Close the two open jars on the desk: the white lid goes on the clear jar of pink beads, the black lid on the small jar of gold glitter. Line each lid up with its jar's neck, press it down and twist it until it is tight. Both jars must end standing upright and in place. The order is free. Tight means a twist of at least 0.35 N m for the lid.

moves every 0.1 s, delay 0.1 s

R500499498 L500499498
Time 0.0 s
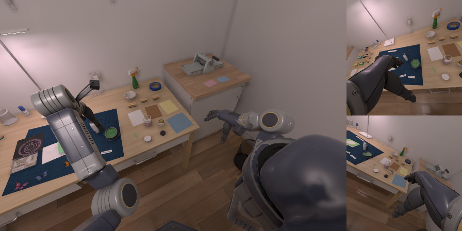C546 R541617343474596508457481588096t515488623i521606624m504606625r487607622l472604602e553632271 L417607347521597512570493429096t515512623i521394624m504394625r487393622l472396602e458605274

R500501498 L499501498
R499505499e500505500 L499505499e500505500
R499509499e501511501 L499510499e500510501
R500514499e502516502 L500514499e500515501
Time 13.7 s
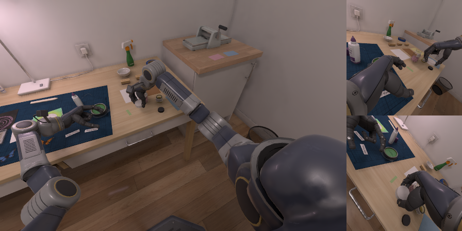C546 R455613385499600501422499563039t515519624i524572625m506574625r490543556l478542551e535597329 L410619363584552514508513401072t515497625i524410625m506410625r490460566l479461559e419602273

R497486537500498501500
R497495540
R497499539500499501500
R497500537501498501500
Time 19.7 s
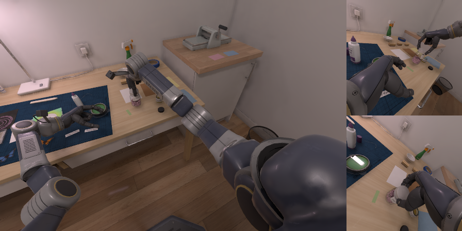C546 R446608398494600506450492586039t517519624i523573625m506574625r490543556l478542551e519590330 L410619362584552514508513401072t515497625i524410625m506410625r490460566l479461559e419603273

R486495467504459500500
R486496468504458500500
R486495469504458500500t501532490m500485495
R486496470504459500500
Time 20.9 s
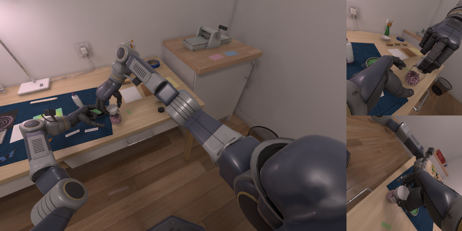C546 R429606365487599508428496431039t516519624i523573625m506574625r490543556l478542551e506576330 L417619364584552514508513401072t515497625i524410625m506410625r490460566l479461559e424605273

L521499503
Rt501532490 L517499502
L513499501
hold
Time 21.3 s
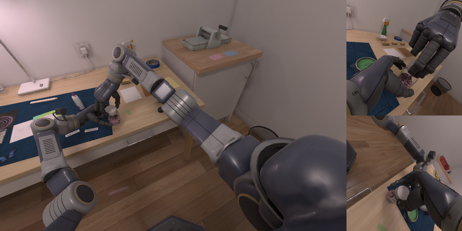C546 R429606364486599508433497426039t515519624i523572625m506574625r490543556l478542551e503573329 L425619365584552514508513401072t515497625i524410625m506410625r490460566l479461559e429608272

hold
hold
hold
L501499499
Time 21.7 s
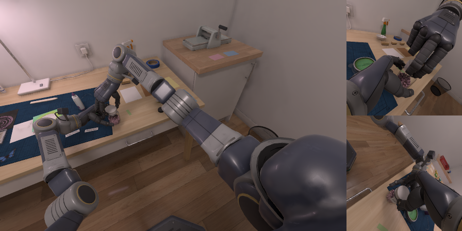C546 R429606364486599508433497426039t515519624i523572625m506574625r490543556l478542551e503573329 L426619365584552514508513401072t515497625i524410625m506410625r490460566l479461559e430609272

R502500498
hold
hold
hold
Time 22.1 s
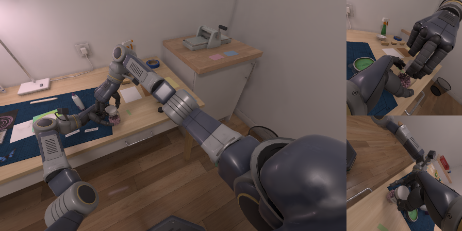C546 R429606364486599508433497426039t515519624i523572625m506574625r490543556l478542551e504574330 L426619365584552514508513401072t515497625i524410625m506410625r490460566l479461559e430609272

hold
hold
hold
hold
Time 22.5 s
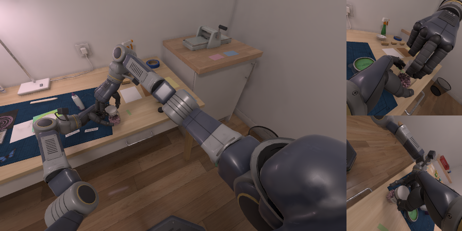C546 R429606364486599508433497426039t515519624i523572625m506574625r490543556l478542551e504574330 L426619365584552514508513401072t515497625i524410625m506410625r490460566l479461559e430609272

hold
L500499500t500497500i500504500m500504500
Li500505500m500505500
Lt500496500m500505500
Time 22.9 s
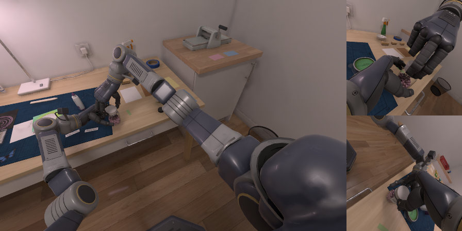C546 R429606364486599508433497426039t515519624i523572625m506574625r490543556l478542551e504574330 L426619365584552514508513401069t515496625i524412625m506412625r490460566l479461559e430608272

L500499499t500497500i500505500m500505500
Lt500497500i500505500m500505500
Lt500497500i500505500m500505500
Lt500496500i500505500m500505500
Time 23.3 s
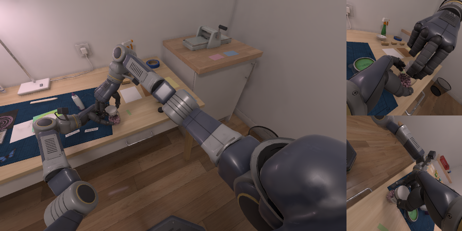C546 R429606364486599508433497426039t515519624i523572625m506574625r490543556l478542551e504574330 L426619365584552514508513401059t515492625i524418625m506418625r490460566l479461559e430608272

Li500505500m500505500
Lt500496500i500505500m500505500
R501499498500502500500 L501500499500498500500t500501500i500505500m501500500
R501500499498513501500 L501500498501491499500t500494499i500503499m500503499r500500499
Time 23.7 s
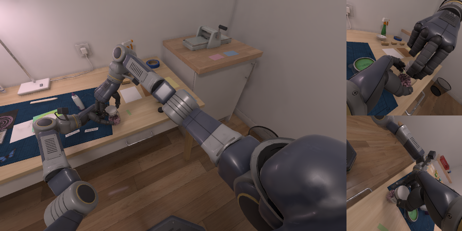C546 R429606363486599508432497426039t515519624i523572625m506574625r490543556l478542551e504574329 L426619365584552514508513401052t515490625i524423626m506423626r490460566l479461559e430608272

R501500499497526503500 L501500496502483498500t501480498i499508499m500509498r500500497l500500498
R501499498496532504500e528536500 L502500495503479498500t502468494i499513497m499514496
R501498498495534504500 L502499495503479498500t503467493i498516497m499516495r500500497l501500497
R500499498495534504500 L502500496503479497500t503466492i498519496m500518495r500500497
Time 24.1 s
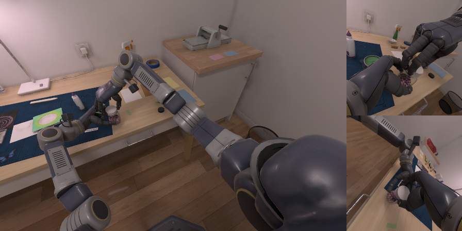C546 R429607363486599509410491457039t513520624i524572625m506574625r490543556l478542551e512586330 L425619365579549537533516407049t515487624i524424625m506423625r490460564l479461557e438617264

R500499499496534505500 L502501496503478497500m500518495r500500497l501499498
R499499499496534505500t505532491m500484495 L502501496503478497500t503466492r500500497l500500498
R500499499495534504500 L503501496503478497500r500500497l500500498
R500499499495534504500 L503501496503478497500
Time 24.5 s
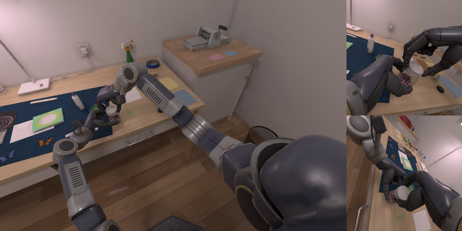C546 R429607364484598510402484509039t513520624i524572625m506574625r490543556l478542551e520598326 L425620365564544563563517424048t515488625i524424625m506424625r490460560l479460555e448625252

R499498499496534504500 L503501497503478498500t503464491i498520496m499519495r500499497l500499498
R499498499496534504500 L503500497503478498500
R500499499496534505500t506532490 L503500498503479497500
R500499500496534505500 L503499498503479497500t503463490m499520494r500499499l500499499
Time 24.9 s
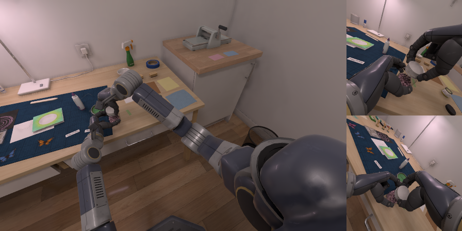C546 R428607364484598511420481557039t514519624i524572625m506574625r490543556l478542551e519604322 L426619364541539582584518449048t514488625i524425626m506424625r490459557l478459552e456629241

R500499500496533504500 L503498498503479497500
R501499500496530503500e484496497 L504499499503481497500
R501500500497526503500 L504501499502483498500i498520495m500520494r499499499
R501500500497524503500 L503502498501484498500
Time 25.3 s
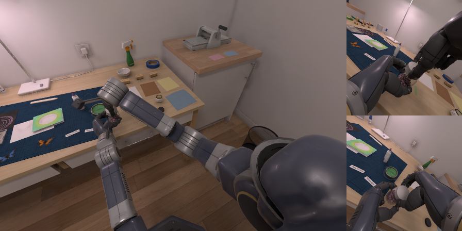C546 R428606364484598513456481588039t516519624i524572625m506574625r490543556l478542551e513605319 L426619365517533593596516477048t513488624i524426626m506425625r490459557l478459552e479620243

R500500499497522502500 L503502498501486498500
R500499499498519502500 L504502499501488498500
R500499499499512501500 L502501499e514453522
L501500498500497500500e503480511
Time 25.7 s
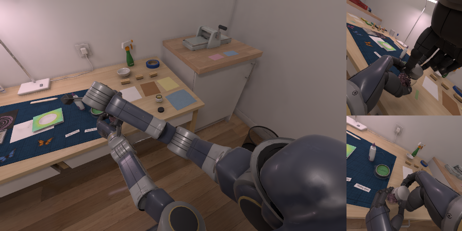C546 R428607364485598514485483597039t510519624i524571625m507575625r490543556l478542551e506603317 L427619364500531595599513496048t513488624i524425626m507424626r490458556l478458551e499592255

Rt512533490m499483494 L499500498
hold
hold
Rt513533490
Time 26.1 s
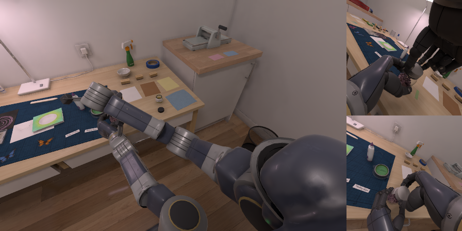C546 R428607364485598514486484598039t510519624i524571625m507574625r490543556l478542551e505602317 L427620364499531595599514497048t513488624i524425626m507424626r490458556l478458551e500588257

hold
hold
R500498499499510501500
R500498499497522503500t513534490
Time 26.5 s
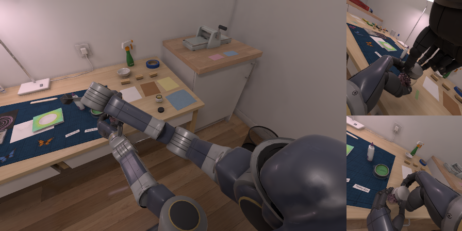C546 R428607364485598514487484598039t511519624i524571625m507574625r490543556l478542551e505602317 L427620364499531595599513497048t512488624i525425626m507424626r490458556l478458551e500588257

R500499499496527504500
R501499498497528503500
R501498498497525502500t514534489
R501498498497519502500
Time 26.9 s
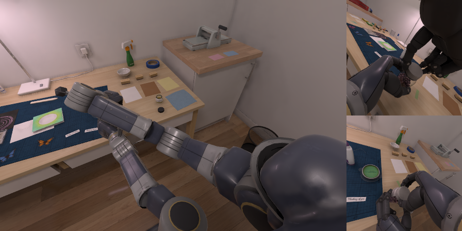C546 R428607364486598515525489596038t510520624i524570625m507575625r490543556l478542551e497598314 L427620364499532595599514496048t509488624i525426626m507424626r490458556l478458551e500589257

R501498498499512501500t517533489i497486496m498482494 Lt509462491i497521495m498522493r500499499l500500499
hold
R501498499
hold
